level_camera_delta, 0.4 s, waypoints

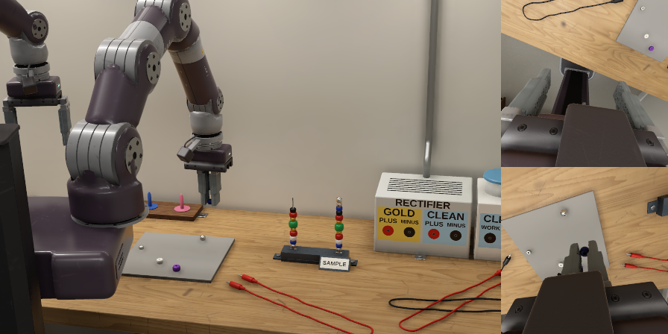R -110 694 1703, 0 100 1, 95 0 -32, 13. L -436 507 1586, 0 100 0, 100 0 -1, 94. Base. Camera 823, -1 34 94, 100 3 0

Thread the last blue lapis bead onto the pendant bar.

R579468479499525500497 L500500500500500500500 B500500500
